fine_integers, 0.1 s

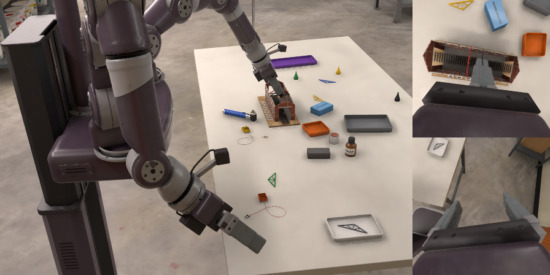R 302 -436 1059, 67 5 -74, 41 -85 32, 94. L 497 553 889, 47 3 -88, 7 -100 0, 1. Base. Camera 272 -1141 1660, -3 87 -49, 100 0 -6
30153,-43574,105943,26858,7831,10572,9400,49698,55254,88893,-30302,-1082,-7543,148,0,0,0

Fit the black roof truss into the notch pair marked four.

30179,-43546,105951,26864,7830,10569,9400,49722,55421,88711,-30293,-1077,-7524,0,5,-9,1
